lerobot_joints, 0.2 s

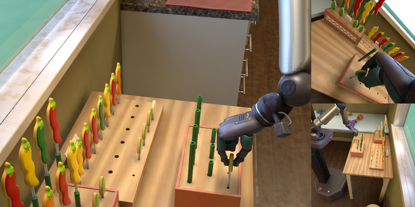R joints -30 54 40 112 74 -55 -47, 341 380 175, 0 0 -100, 98 18 0, 0, tips 15 36 124, 16 55 125, 6 44 68, -10 41 60, -22 40 54. Torso joints 821. Base. Camera 250 1181 863, 28 -78 -56, -94 -34 2
{"j1.pos": -30.3, "j2.pos": 54.2, "j3.pos": 40.4, "j4.pos": 112.2, "j5.pos": 74.3, "j6.pos": -55.2, "j7.pos": -46.9, "grip.pos": 0, "thumb_x.pos": 15.2, "thumb_y.pos": 35.9, "thumb_z.pos": 124.1, "index_x.pos": 16.5, "index_y.pos": 55.4, "index_z.pos": 125.4, "middle_x.pos": 6.4, "middle_y.pos": 44.3, "middle_z.pos": 67.7, "ring_x.pos": -9.8, "ring_y.pos": 41.1, "ring_z.pos": 60.1, "little_x.pos": -21.7, "little_y.pos": 40.1, "little_z.pos": 53.9, "t1.pos": 821.0, "forward.pos": 0.0, "left.pos": 0.0, "turn_left.pos": 0.0}

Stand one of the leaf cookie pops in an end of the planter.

{"j1.pos": -30.7, "j2.pos": 55.1, "j3.pos": 39.9, "j4.pos": 111.9, "j5.pos": 73.5, "j6.pos": -55.3, "j7.pos": -46.2, "grip.pos": 0, "thumb_x.pos": 15.8, "thumb_y.pos": 41.5, "thumb_z.pos": 122.5, "index_x.pos": 17.2, "index_y.pos": 50.9, "index_z.pos": 124.0, "middle_x.pos": 6.4, "middle_y.pos": 43.8, "middle_z.pos": 68.0, "ring_x.pos": -9.9, "ring_y.pos": 40.7, "ring_z.pos": 60.4, "little_x.pos": -21.4, "little_y.pos": 40.1, "little_z.pos": 53.8, "t1.pos": 821.0, "forward.pos": 0.1, "left.pos": 0.2, "turn_left.pos": 0.0}
